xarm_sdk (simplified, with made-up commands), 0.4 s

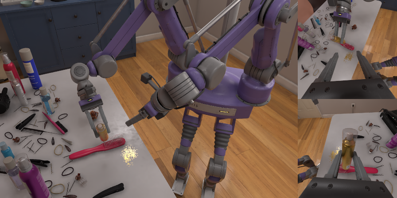R 437 -360 129, 46 55 -69, 68 -72 -13, 33. L 420 -228 233, -17 -63 -75, -97 26 0, 60. Camera 951 10 767, -74 -27 -62, -34 94 0
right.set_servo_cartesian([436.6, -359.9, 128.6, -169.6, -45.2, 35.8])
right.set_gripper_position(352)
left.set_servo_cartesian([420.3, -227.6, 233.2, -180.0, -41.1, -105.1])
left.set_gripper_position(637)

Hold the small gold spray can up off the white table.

right.set_servo_cartesian([427.4, -365.1, 135.5, -174.1, -61.1, 34.8])
right.set_gripper_position(246)
left.set_servo_cartesian([426.8, -294.6, 243.9, -179.8, -41.2, -105.2])
